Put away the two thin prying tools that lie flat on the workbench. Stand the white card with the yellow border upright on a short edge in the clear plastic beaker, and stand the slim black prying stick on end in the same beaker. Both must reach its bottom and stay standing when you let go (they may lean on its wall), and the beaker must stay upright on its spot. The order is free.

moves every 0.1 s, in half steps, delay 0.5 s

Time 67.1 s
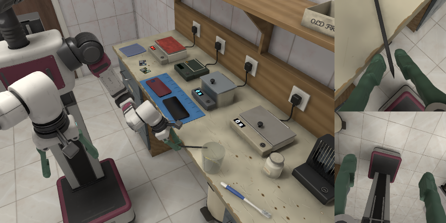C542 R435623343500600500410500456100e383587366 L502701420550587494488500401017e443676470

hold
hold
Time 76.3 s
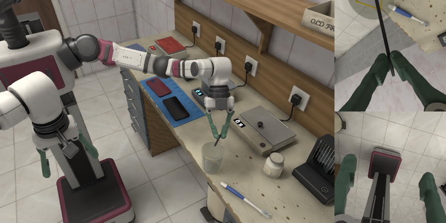C542 R435623343500600500410500456100e383587366 L535655385500584445600500500003e491628455

L500522500
L500516500500500500512
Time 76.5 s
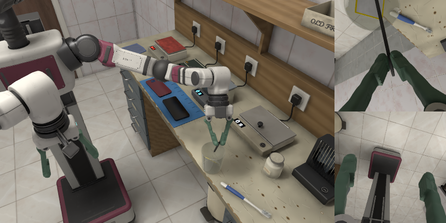C542 R436623343500600500410500456100e383587366 L535664385500584445600500500003e490633455

hold
L500502500
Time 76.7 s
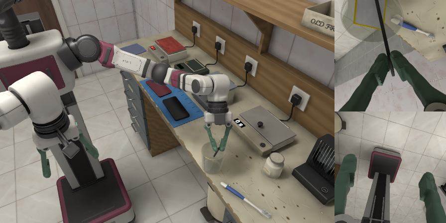C542 R436623343500600500410500456100e383587366 L535668385500584445600500500003e489634455

hold
hold
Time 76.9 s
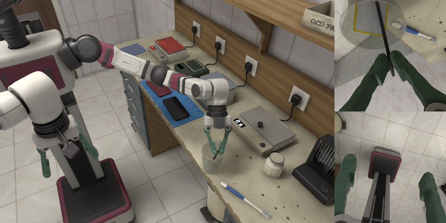C542 R435623343500600500410500456100e383587366 L535672385500584445600500500003e488637455

hold
hold
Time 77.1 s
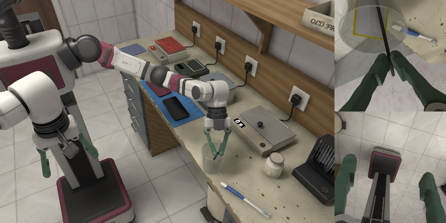C542 R435623343500600500410500456100e383587366 L535673385500584445600500500003e488637455

hold
hold
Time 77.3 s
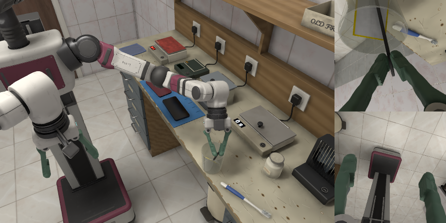C542 R435623343500600500410500456100e383587366 L535673385500584445600500500004e488637455

hold
L498482511500500500506
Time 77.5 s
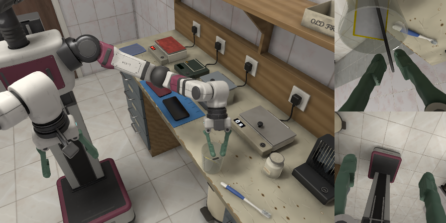C542 R435623343500600500410500456100e383587366 L535673385500584445600500500018e488637455

L498462521500500500540
L499446533500500500540
L500436541500500500540
L500434549500500500540
